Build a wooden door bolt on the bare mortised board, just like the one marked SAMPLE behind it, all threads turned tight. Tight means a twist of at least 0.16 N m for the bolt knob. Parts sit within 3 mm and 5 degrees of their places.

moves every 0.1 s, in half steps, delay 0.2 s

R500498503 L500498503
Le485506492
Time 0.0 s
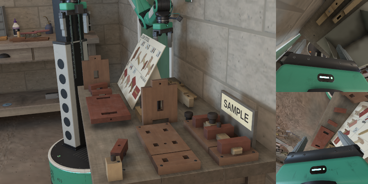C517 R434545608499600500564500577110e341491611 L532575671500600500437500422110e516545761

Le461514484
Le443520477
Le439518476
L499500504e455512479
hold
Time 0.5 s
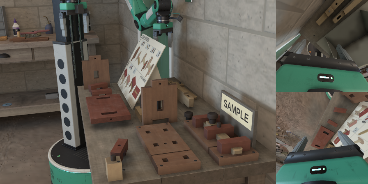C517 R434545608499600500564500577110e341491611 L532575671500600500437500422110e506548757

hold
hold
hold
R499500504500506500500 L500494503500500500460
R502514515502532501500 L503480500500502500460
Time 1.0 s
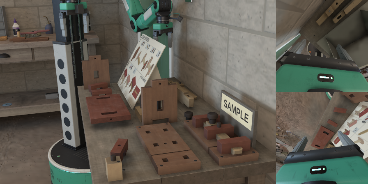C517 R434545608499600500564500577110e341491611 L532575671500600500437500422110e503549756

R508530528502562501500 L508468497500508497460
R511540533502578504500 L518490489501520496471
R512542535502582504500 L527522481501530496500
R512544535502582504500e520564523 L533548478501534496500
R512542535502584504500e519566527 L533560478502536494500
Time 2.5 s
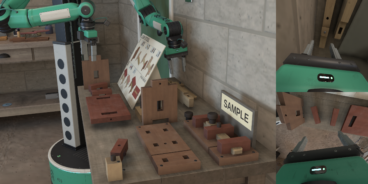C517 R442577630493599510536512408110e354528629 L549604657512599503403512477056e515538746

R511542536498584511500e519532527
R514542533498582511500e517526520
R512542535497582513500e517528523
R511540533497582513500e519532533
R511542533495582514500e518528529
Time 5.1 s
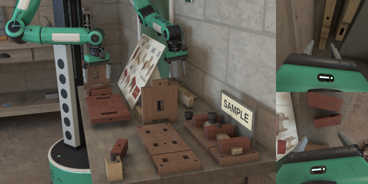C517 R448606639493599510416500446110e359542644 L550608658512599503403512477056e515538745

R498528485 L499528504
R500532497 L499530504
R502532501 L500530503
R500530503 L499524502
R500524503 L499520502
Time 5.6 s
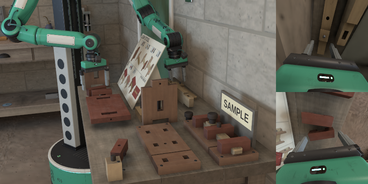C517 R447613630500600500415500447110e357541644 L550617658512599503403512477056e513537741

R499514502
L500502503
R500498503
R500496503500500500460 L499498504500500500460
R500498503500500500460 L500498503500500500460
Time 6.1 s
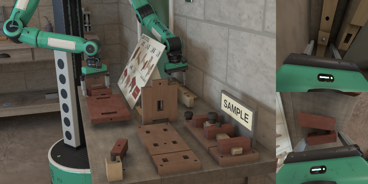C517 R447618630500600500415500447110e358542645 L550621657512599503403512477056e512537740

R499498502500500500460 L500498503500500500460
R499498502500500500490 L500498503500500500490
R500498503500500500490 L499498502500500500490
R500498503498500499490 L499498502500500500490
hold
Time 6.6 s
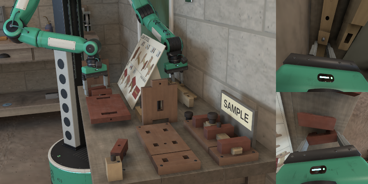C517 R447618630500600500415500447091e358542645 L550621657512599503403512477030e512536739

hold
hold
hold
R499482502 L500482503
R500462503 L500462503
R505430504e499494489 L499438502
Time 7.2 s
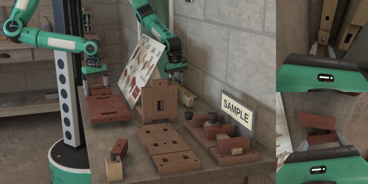C517 R447617630500600500415500447091e357542645 L550620657512599503403512477030e512537740

R512406508500506500500 L495422503
R532398515502530501500 L490408499497500500500
R551406521502554501500e555520500 L487402497496500502500
R567412524502568501500e573514484 L481400491492500503500
R573418526500568500500e580502463 L476402487490500505500
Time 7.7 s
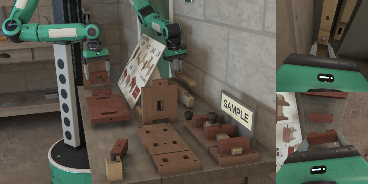C517 R452597632501600500408501460091e358541643 L548602657512599502403512477030e514539745

R568426525500564500500e581492456 L476402485489500506500
R561434524502558501500e575486457 L478400483490500505500
R548446518502546501500e563484465 L481398486489500504500
R534462513500532500500e544488474 L485398487489500504500
R516480509501518498500e523492486 L491398489489500504500
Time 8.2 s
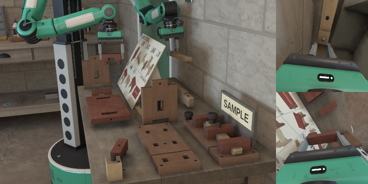C517 R470577638500600500402500520091e380541633 L542574652508599492403505477030e516538747

L489400488489500504500
L491408489490500502500
L492420491490500502500
L495436493
L497456497496500502500
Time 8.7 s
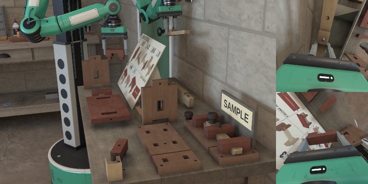C517 R472574638500600501404500527091e382540632 L539549649505598483403501476030e519534742

L498476499
hold
hold
hold
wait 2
B496496503
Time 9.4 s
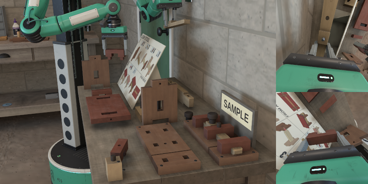C517 R473574638500600501404500527091e382540632 L539544648504598482403500476030e519532740

B489490510
B481482517
B474475523
L490494502498500499500 B468468529
B463462534
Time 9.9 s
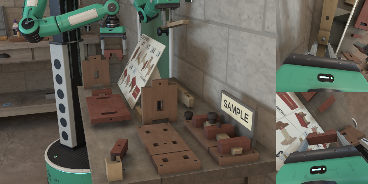C517 R468574640500600500403500523091e377540629 L534544653504598482404499472030e510533744

B458458539
R500498500 B454454542
B452452544
B452451544
B452451544
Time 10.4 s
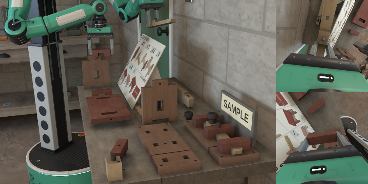C517 R452574644500600501400500509091e364540620 L515544666507598482409499459030e478533753

B453452543
B456456541
B460460537
B465465532
B471471526
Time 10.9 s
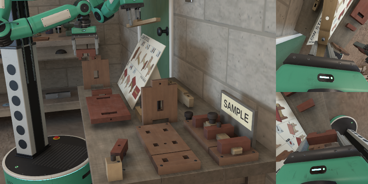C517 R434574645500600501400500494091e351540609 L493543677510598484416500445030e444533757

B478478520
B485486513
B493494507
B499497502
B503495500
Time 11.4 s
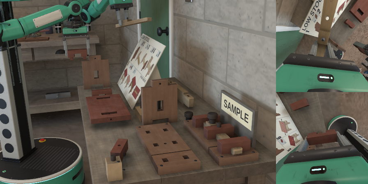C517 R426574645500600501401500487091e347540604 L483544680511598485420500440030e429533758

B505489500
B508484501
B510479501
B512475501
B513470502
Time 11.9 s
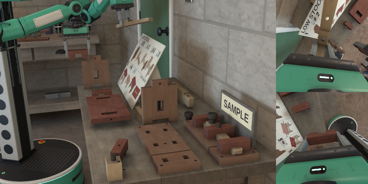C517 R428574639500600500401500487091e348540596 L485544674511598484420499440030e430533751

B516465502
B518461502
B520457503
B521453503
B523449503
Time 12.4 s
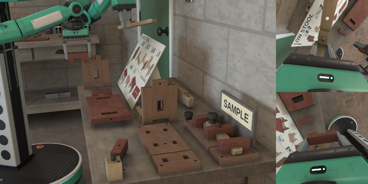C517 R432574619500600501401500486091e352540576 L488544655511598485421499439030e433533731

B525446503
B526443503
B527441503
B529438504
B530436504
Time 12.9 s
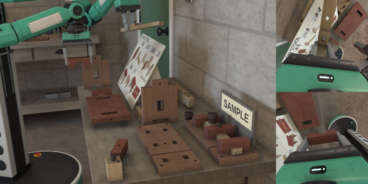C517 R438574589500600501401500485091e359540545 L494544625511598485421499438030e438533701

B530434504
B531433504
L497496503 B532431504
B532431504
B532430504
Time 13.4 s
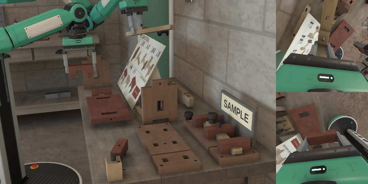C517 R446574552500600501401500483091e368540507 L502544589512598485422500437030e445533664

B532431504
B531431504
B531432503
B531432503
B531434504
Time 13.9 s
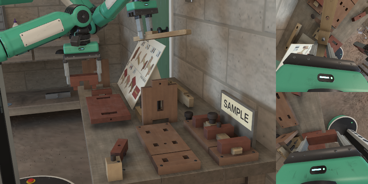C517 R455574514500600501402500482091e377540468 L510544552512598485423500436030e452533626

B529436504
B528438504
B527440503
B526443503
B525446503
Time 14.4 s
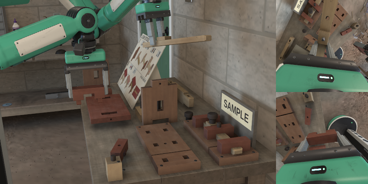C517 R464574479500600501402500481091e386540432 L518544517512598485424500435030e459533591

B523450503
B522454503
B520458503
B518461502
B515465502
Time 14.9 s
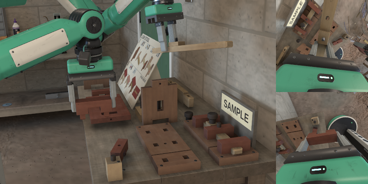C517 R471574452500600501402500480091e394540404 L525544491512598486425500434030e465533564

B514469502
B512474501
B510479501
B507485501
B505490501
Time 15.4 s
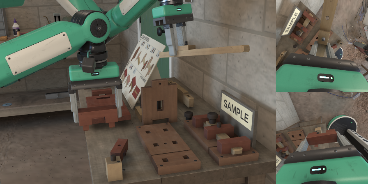C517 R475574436500600501402500479091e399540388 L529544475512598486425500434030e469533548

B502494500
hold
hold
hold
hold
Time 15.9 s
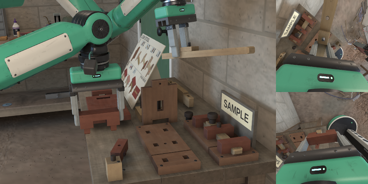C517 R476574433500600501402500479091e399540385 L530544473512598485425500433030e469533545

hold
hold
hold
hold
L492518515501504498500
L488540529504510498500
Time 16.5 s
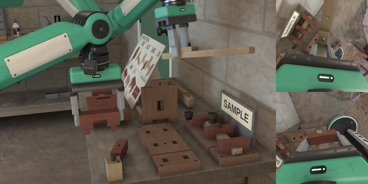C517 R476574433500600501402500479091e399540385 L530544472512598486425500434030e469533545

L483560541506516500500
L479570548507518501500
L475578553508520499500
L475582556508522499500
L477582554508522499500
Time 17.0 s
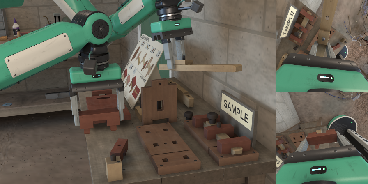C517 R476574433500600501402500479091e399540385 L526558481511599489418503443030e464539556

L477584554508522499500
L477584554508520499500
L477584554507520501500
L475582553509522502500
L475582553509522502500
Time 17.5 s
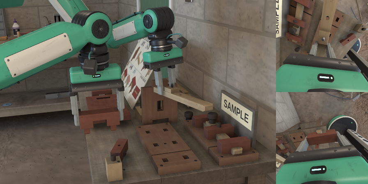C517 R476574433500600501402500479091e399540385 L521581495509599496408507461030e457544571

L478582550507520501500
L480582541507518501500
L488574526504512501500
L494562513
L496544505
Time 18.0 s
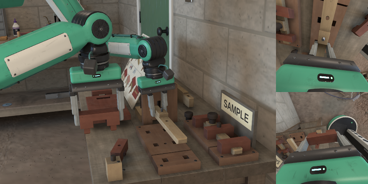C517 R476574433500600501402500479091e399540385 L516603507507600502403507479030e451547579

L496530502
hold
L499502502
hold
hold
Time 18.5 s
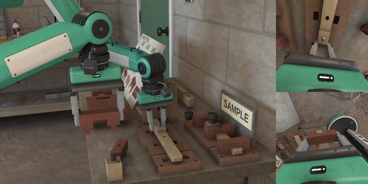C517 R476574433500600501402500479091e399540385 L515613508507600502402507479030e450547578

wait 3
L500506503500498497500
L502514504
L500514503501498498500
L499510502
hold
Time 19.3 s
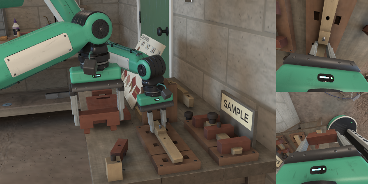C517 R476574433500600501402500479091e399540385 L516615509508600501403508478030e450548578

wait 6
L499502502
L499500502
L499498502
hold
L497500503
L497504503
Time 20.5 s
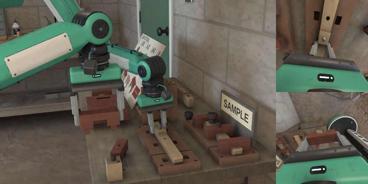C517 R476574433500600501402500479091e400540385 L516615509508600501403509478029e450548578

hold
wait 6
L497502503
L497500503
L497498503500496500500
hold
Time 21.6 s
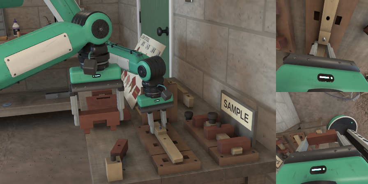C517 R476574433500600501402500479091e400540385 L516615509509600501403509478029e450548578

L499502502
hold
L499504502
hold
hold
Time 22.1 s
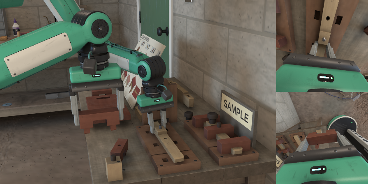C517 R476574433500600501402500479091e399540385 L516615509508600502403508476029e449548578

hold
hold
hold
hold
L499504502500498500521
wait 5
